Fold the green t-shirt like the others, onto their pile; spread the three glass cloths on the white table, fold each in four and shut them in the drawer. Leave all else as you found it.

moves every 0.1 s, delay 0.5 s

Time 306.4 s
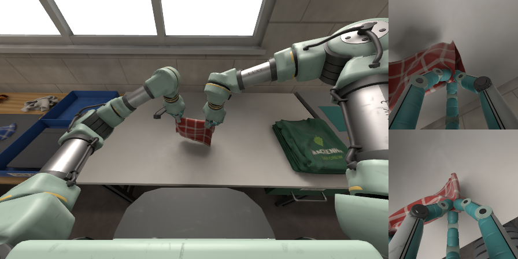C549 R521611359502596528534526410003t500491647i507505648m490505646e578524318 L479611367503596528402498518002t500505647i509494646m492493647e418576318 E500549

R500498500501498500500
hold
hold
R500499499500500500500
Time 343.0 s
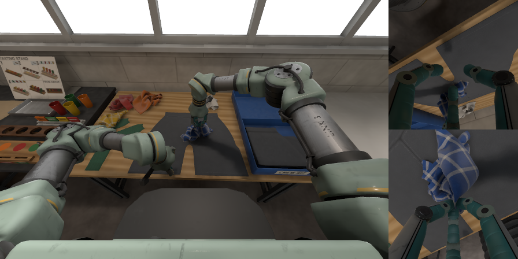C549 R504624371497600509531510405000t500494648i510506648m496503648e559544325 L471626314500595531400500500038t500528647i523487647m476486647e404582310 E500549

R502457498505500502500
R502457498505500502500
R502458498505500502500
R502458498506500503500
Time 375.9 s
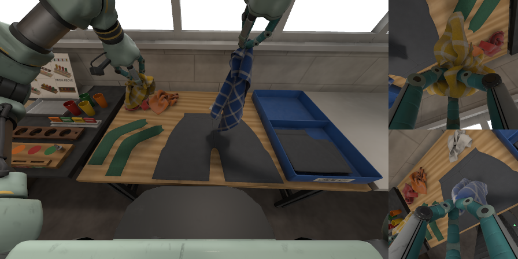C549 R535528356496587550530548418000t500494648i510506648m496503648e592490287 L449558361500593537400500500010t500512645i512494645m487493645e392535309 E500549

B494433500
B494436500
B494439500
B494443500
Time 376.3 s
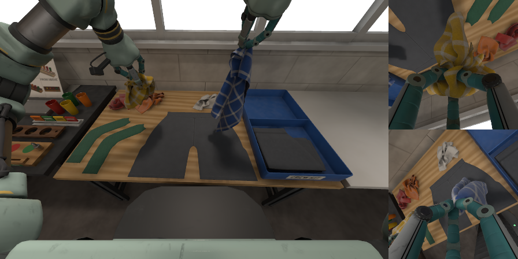C549 R535528356496587550530549418000t500494648i510506648m496503648e591489288 L449557361500593537400500500010t500512645i512494645m487493645e391535309 E500549

B495447500
L498499498 B496452500
B496458500
B496464500
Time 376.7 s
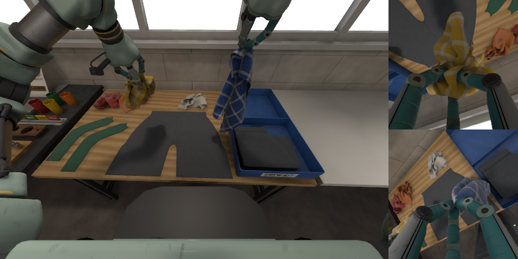C549 R535528356496587550530549418000t500494648i510506648m496503648e594490287 L449557361499593537400499500010t500512645i512494645m487493645e394535308 E500549

B497469500
B498476500
B498483500
B499490500
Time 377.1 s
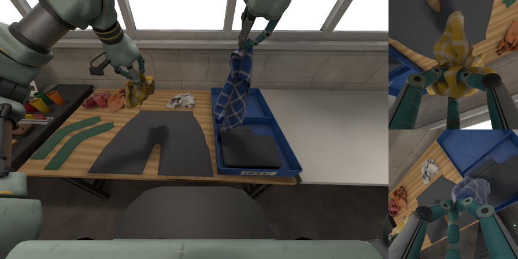C548 R535528356495587550530549418000t500494648i510506648m496503648e592490288 L448557361499593537400499500010t500512645i512494645m487493645e392535309 E500549

hold
B500497500
B500493500
B500488500
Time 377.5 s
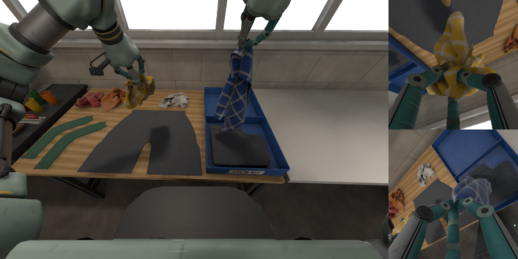C548 R535528356495587550530549418000t500494648i510506648m496503648e593489288 L448557361499593537400499500010t500512645i512494645m487493645e393536309 E500549

B500484500
B500479500
B500474500
B500469500
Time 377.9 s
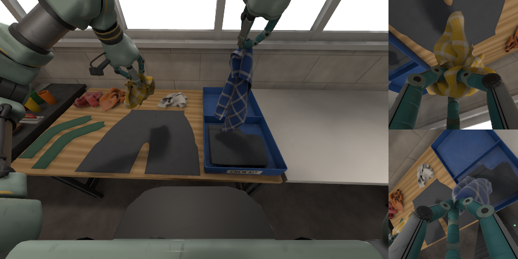C549 R535528356496587550530548418000t500494648i510506648m496503648e595489287 L449558361500593537400500500010t500512645i512494645m487493645e395536308 E500549

B500465500
B501462500
B501458499
B500454499
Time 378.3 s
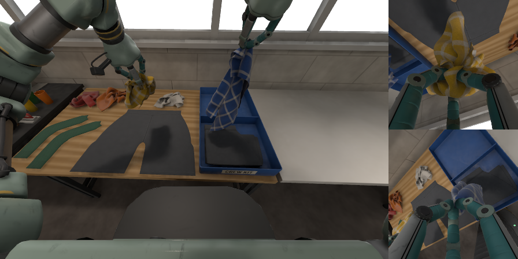C549 R536528356496587550530548418000t500494648i510506648m496503648e595490287 L449558361500593537400500500010t500512645i512494645m487493645e394535309 E500549

B500450500
B500447500
B500444500
B500441500
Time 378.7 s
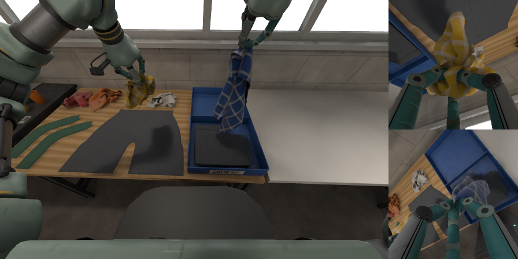C548 R535528356496587550530548418000t500494648i510506648m496503648e594490287 L449558361500593537400500500010t500512645i512494645m487493645e393536309 E500549

B501438500
B501436499
B500434499
B500432500
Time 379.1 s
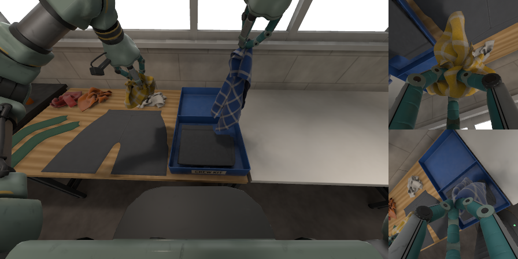C549 R535528356496587550530548418000t500494648i510506648m496503648e593490287 L449558361500593537400500500010t500512645i512494645m487493645e392535309 E500549

B500430500
B500429500
B500429500
B501428500
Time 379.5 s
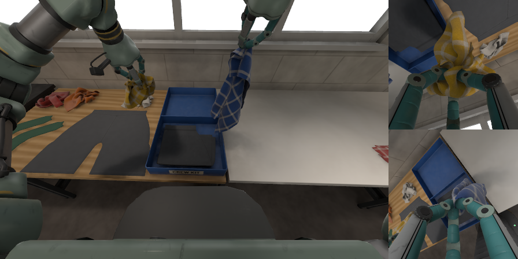C549 R535528356496587550530548418000t500494648i510506648m496503648e592489287 L449558361500593537400500500010t500512645i512494645m487493645e392536308 E500549

B501427499
B500427499
B500428500
B500428500
